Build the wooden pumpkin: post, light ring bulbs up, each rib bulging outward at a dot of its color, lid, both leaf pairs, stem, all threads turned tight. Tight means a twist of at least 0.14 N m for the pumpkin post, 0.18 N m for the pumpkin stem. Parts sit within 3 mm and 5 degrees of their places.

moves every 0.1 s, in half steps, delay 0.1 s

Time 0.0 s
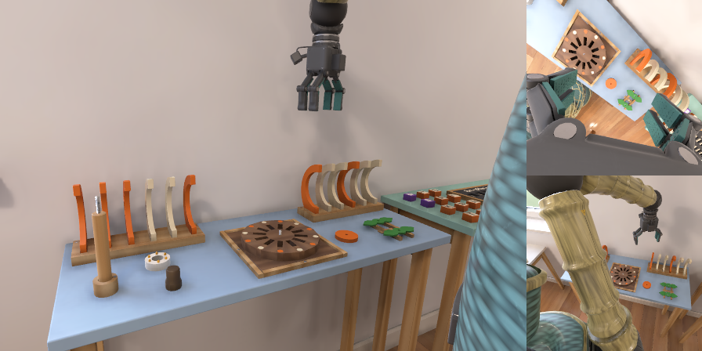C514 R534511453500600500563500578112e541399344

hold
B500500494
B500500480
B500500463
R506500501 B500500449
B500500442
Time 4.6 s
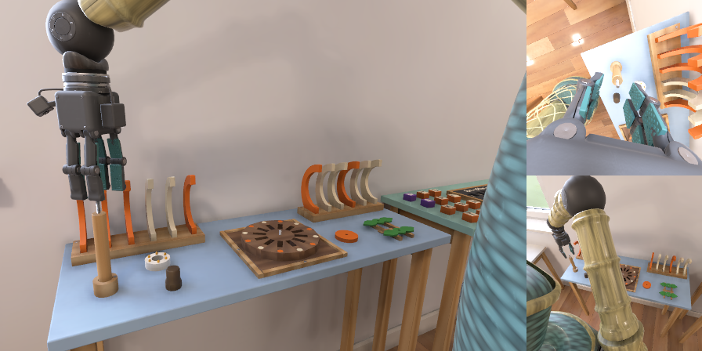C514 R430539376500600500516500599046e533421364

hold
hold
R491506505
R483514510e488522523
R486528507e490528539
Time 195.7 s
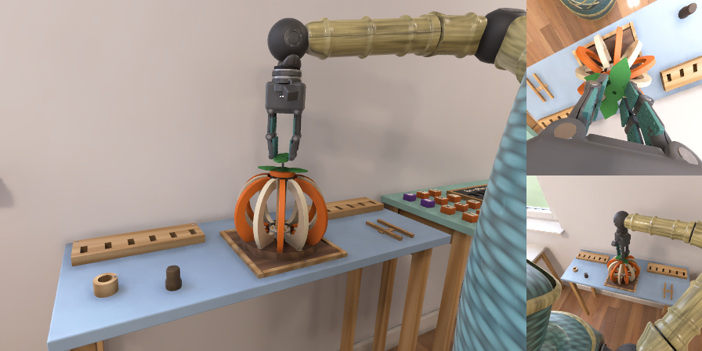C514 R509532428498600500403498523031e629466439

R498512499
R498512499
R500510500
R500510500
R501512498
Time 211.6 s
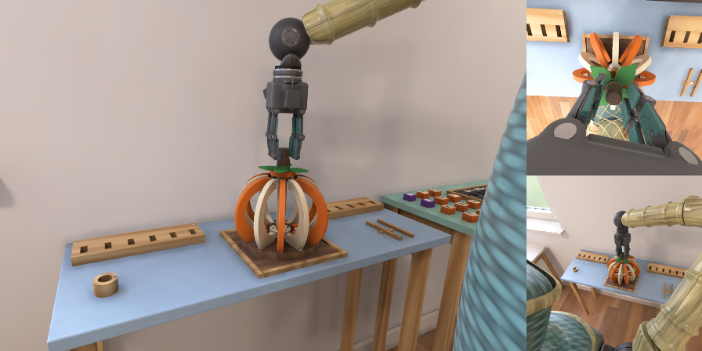C514 R509531428498600500595502532036e622430418

R499500497500394500500e517550536
R498500499500396500500
R500500500498394499500e511544531
R500500500498392499500
R498500499500392500500e509542525
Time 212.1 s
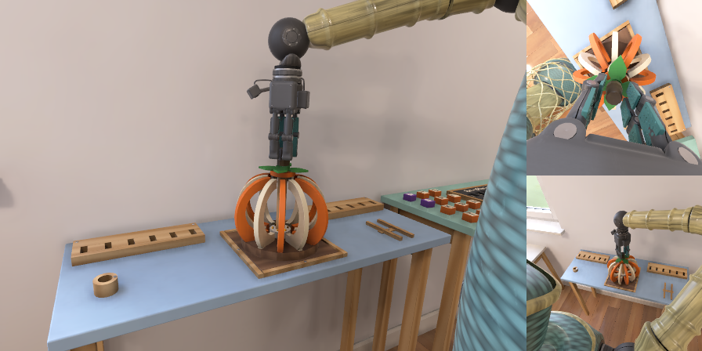C514 R509531428498600499523501597036e626443428

R499500497500394500500
R501500498500394500500e505536519
R498500499500394500500
R498500499500394500500e503534519
R498500499498396499500
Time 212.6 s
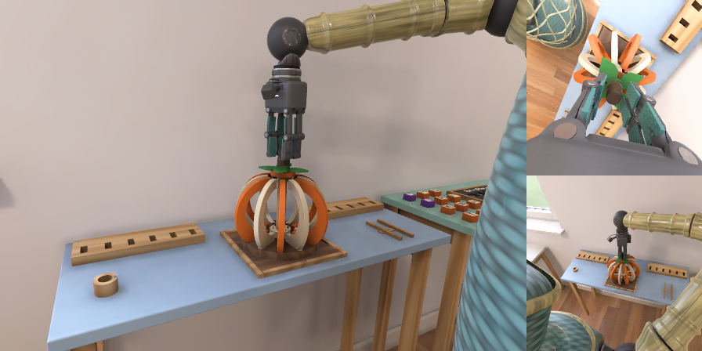C514 R509531428499600500428500570036e627453433

R500500500498400499485e502532516
R501500498500432500500
hold
R498500499500496500500
R498500499500502500500
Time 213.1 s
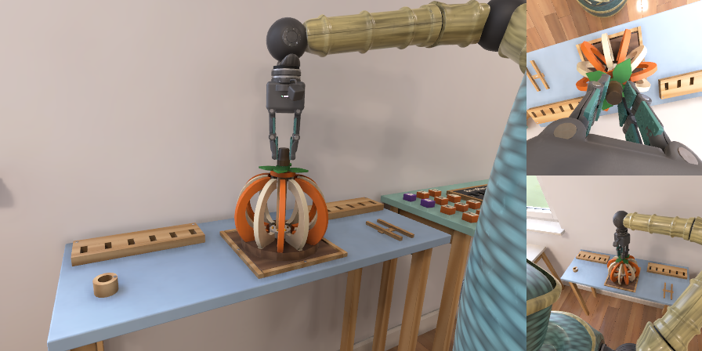C514 R510531428500600500400500507026e628459437

R498500499500536500500
R498500499500576500500e498480490
R498500499500598500500
R500500500500604500500e500470485
R500500500502608501500
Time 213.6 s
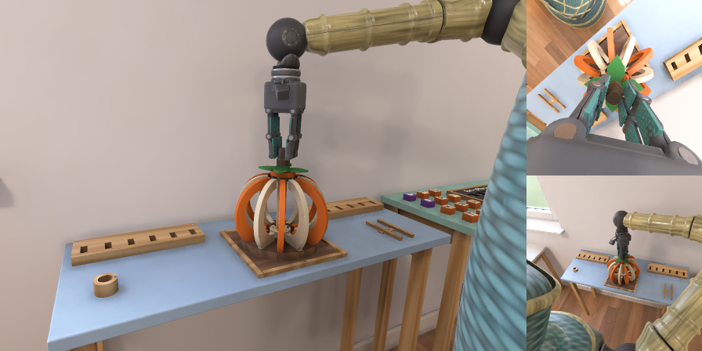C514 R509531428500600499415500553026e627455435

R498500499502608501500e497466481
R498500499500606500500
R500500500500606500500e496466479
R499500497500608500500
R498500499500606500500e491460476
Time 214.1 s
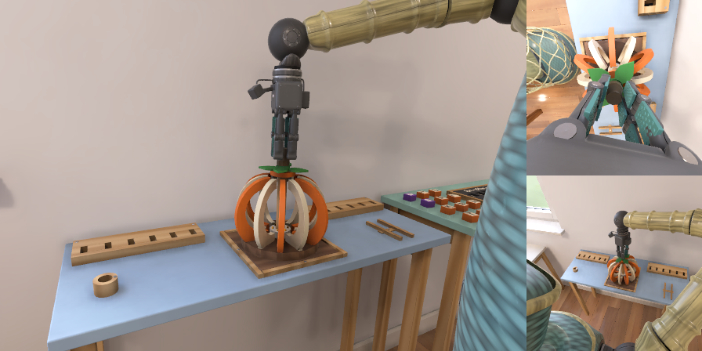C514 R510531428498600499500501600026e627446429

R498500499500606500500e489460476
R500500500500608500500e487458470
R500500500500608500500
R498500499500608500500e479452463
R498500499501610498500
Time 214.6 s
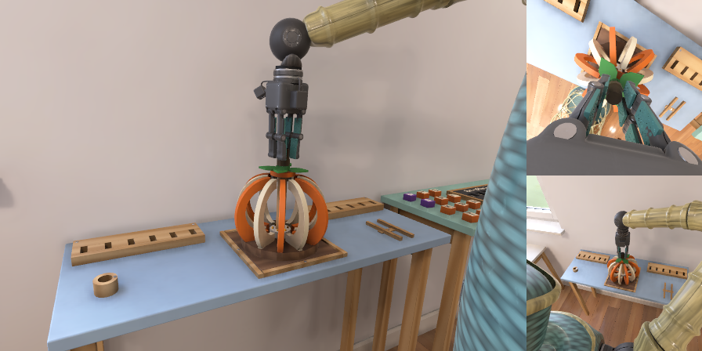C514 R509532428497600499586503552026e623434421

R500500500500610500500e471446455
R500500500500610500500e470448452
R500500500500614500500e463446445
R500500500501616498500e456444440
R500500500501616498500
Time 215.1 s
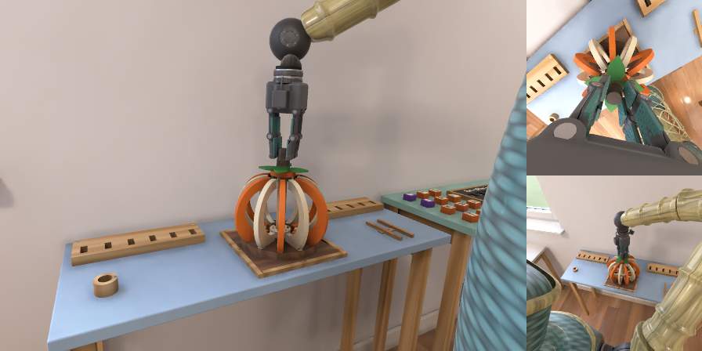C514 R509532428497600500587502450026e616419408

R500500500501616498500e444444428
R500500500501612498500e445454431
R499500502502598501500
R499500502502588501500e446464438
R499498502503566499500
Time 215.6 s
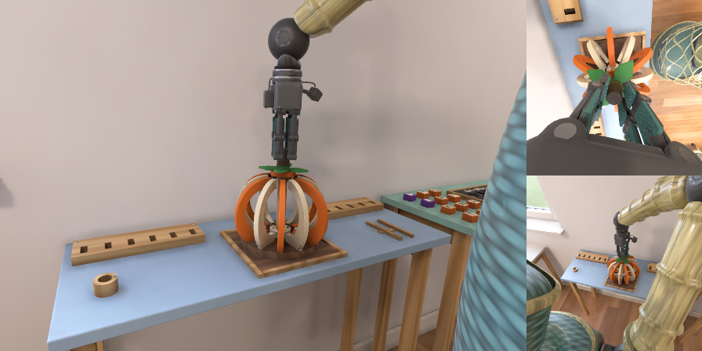C514 R509532428499600500500500400026e601405389

R499498502501530498500
hold
hold
R500500500500500500500
hold
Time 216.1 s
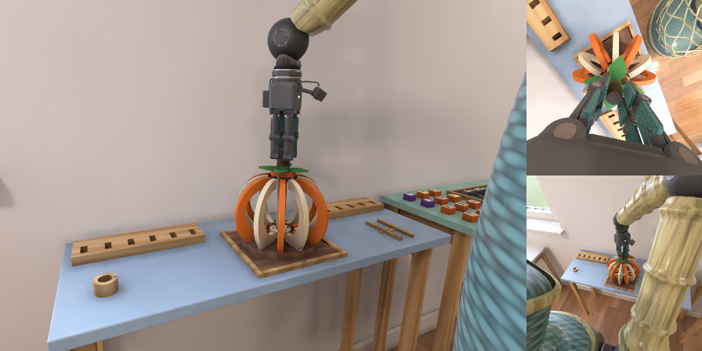C514 R509532428499600501469500405026e595402383

hold
hold
R500500500500500500500
hold
hold
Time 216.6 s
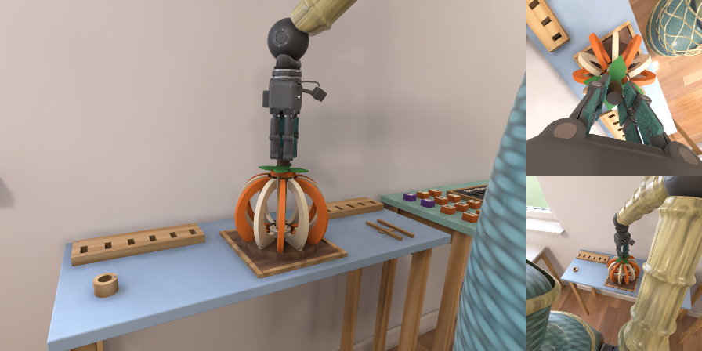C514 R509532428499600501468500405026e595402382

hold
R500500500500500500511
hold
hold
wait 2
R498500499502468501500
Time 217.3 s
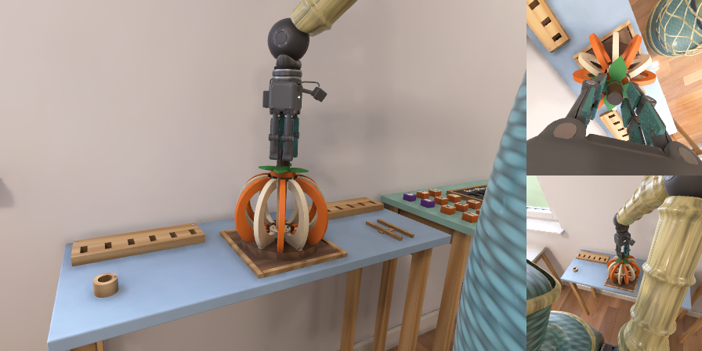C514 R509532428499600501468500405037e595402382

R500500500502426501500e543522547
R502500501500402500500e560536569
R502500501498390499500e563546577
R498500499500384500500e561552576
R498500499500384500500
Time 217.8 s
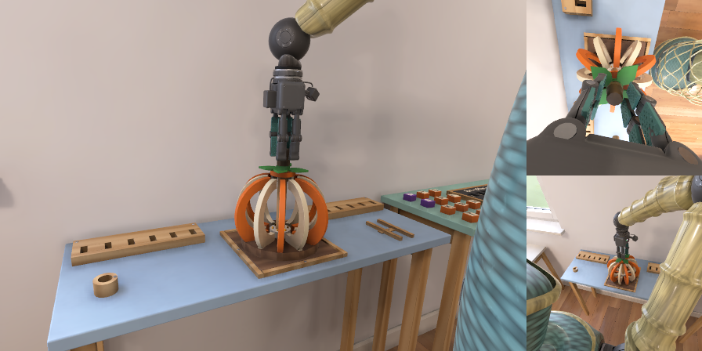C514 R510532428499600501536501407037e606409395

R500500500500384500500e550558567
R498500499500384500500e548564566
R501502498498384499500
R501500498498386499500e534558554
R498500499500390500500
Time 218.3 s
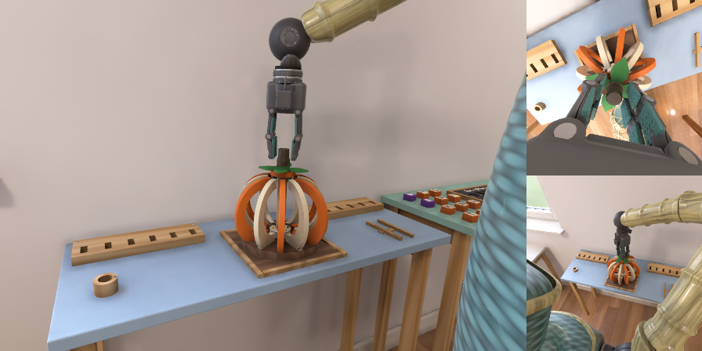C514 R509532428498600500600502492037e619424413

R498500499500390500500e523554543
R499500497500392500500
R498500499500394500500e517548536
R498500499500394500500
R500502500498394499500e512544529
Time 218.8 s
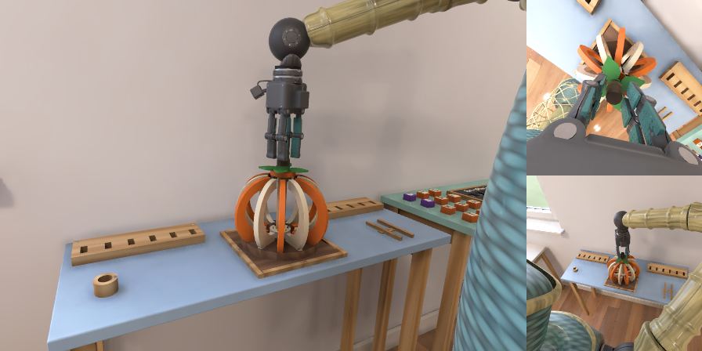C514 R509531428498600500557501582037e625439425

R501502498498394499500
R499500497500394500500e507540525
R498498499500394500500
R500500500500394500500e504538521
R500500500500394500500
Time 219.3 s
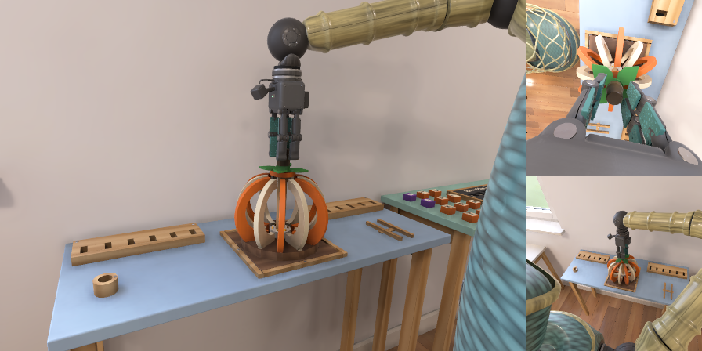C514 R509531428499600499461500592037e627450432

R498500499500394500500e504534517
R499500497500396500500
R499502497498402499484e503528514
R500500500500438500500
R500500500500478500500
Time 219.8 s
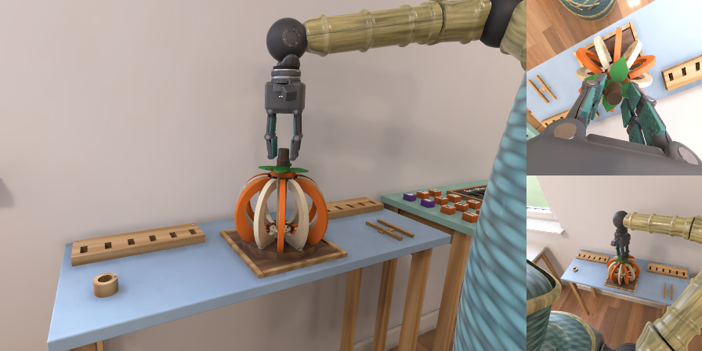C514 R509532428500600500401500517037e628458436

hold
R498498499500506500500
R498498499500540500494e500490496
R498498499500578500500
R498498499500598500500e499474487
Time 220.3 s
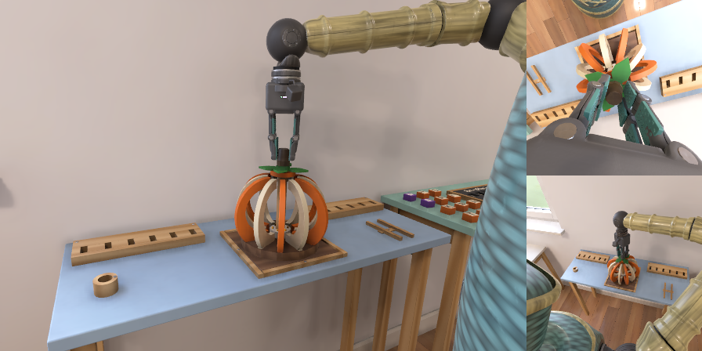C514 R510532428500600500402500520026e628458436

R498498499500606500500
R500498500500608500500e498468484
R500498500501606498500
R498498499501606498500e495464481
R498498499502606501500
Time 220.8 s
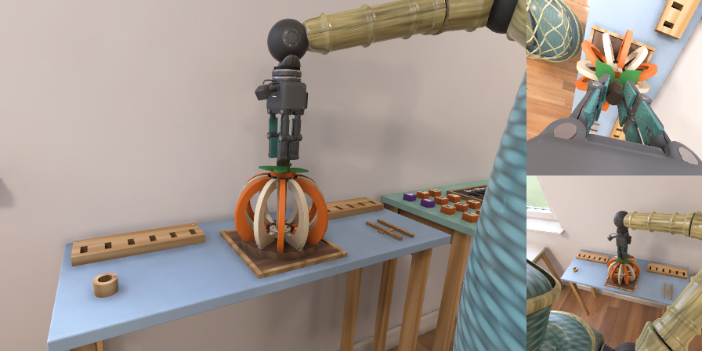C514 R509532428499600499462501593026e627450432

R500498500502608501500e495462476
R498498499500608500500
R498498499500606500500e488458471
R500498500501606498500
R500498500500608500500e484454467
